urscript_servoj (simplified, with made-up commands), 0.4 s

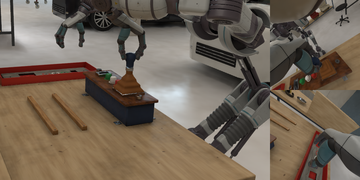R joints 147 54 -114 104 -103 54 -136, 816 -249 196, 1 0 -100, 98 19 1, 79, tips 21 8 153, 30 108 155, 5 108 155. L joints -32 134 69 91 136 -110 -125, 655 272 259, 2 -1 -100, 99 16 1, 37, tips 22 -29 153, 30 -86 154, 6 -85 154. Torso joints 347. Base. Camera 1107 1713 606, -30 -90 -31, -95 30 6
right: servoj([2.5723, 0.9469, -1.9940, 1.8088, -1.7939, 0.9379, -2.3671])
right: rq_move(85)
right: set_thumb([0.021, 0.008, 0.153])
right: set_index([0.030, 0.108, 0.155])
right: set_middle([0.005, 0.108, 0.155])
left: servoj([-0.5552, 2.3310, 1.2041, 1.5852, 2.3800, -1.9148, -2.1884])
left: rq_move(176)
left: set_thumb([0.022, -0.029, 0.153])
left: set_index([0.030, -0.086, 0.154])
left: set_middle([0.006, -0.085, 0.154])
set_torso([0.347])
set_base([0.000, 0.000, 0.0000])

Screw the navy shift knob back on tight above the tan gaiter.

right: servoj([2.5707, 0.9444, -1.9942, 1.8072, -1.7940, 0.9371, -2.3660])
left: servoj([-0.4362, 2.4455, 1.0432, 1.6761, 2.1652, -2.0111, -2.8228])
left: rq_move(208)
left: set_thumb([0.021, -0.042, 0.150])
left: set_index([0.029, -0.078, 0.153])
left: set_middle([0.006, -0.083, 0.153])
set_base([0.000, 0.000, -0.0002])
